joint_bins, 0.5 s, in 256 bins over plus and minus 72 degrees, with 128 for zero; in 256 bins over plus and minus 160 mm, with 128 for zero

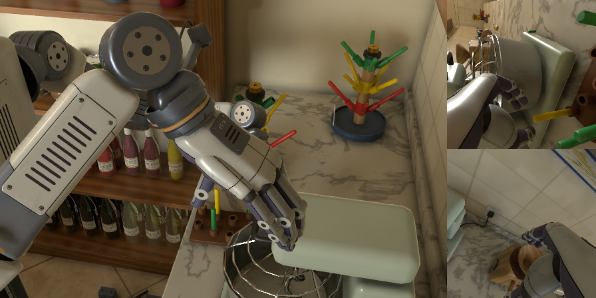R joints 102 22 -64 82 -115 102 -128, 619 -87 555, 0 0 -100, 100 0 0, 96, tips 15 -12 123, 21 106 124, 4 106 125, -13 107 122, -28 104 102. L joints 10 39 0 94 80 -69 -107, 560 329 144, 65 -3 -76, 5 100 0, 35, tips 15 -22 124, 23 -72 125, 6 -72 125, -10 -40 66, -22 -39 59. Torso joints 879. Base. Camera 740 -461 969, -28 72 -63, 93 36 -1

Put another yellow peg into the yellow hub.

128 128 128 128 128 128 128 255 128 128 128 128 128 128 128 128 128 128 128 128 128 128 128 131 124 124 117 127 131 119 53 128 122 128 128 136 128 128 134 128 128 128 128 128 128 128 128 128 128 128
